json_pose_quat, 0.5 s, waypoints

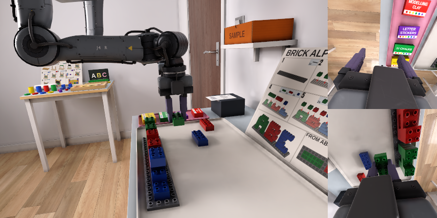R 349 -232 863, 0 0 -100, -99 -12 0, 30. L 319 140 881, 0 0 -100, 0 -100 0, 94. Base. Camera 323 -821 1062, -2 96 -28, 100 0 -7
{"right": {"position": [0.349, -0.232, 0.863], "rotation": [0.001, 0.748, -0.664, 0.002], "gripper": 0.030}, "left": {"position": [0.319, 0.140, 0.881], "rotation": [0.000, 1.000, 0.000, 0.000], "gripper": 0.094}, "base": [0.000, 0.000, 0.000]}

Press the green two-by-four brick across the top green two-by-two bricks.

{"right": {"position": [0.266, -0.223, 0.874], "rotation": [0.001, 0.752, -0.659, 0.001], "gripper": 0.016}, "left": {"position": [0.320, 0.140, 0.881]}, "base": [0.000, 0.000, 0.001]}
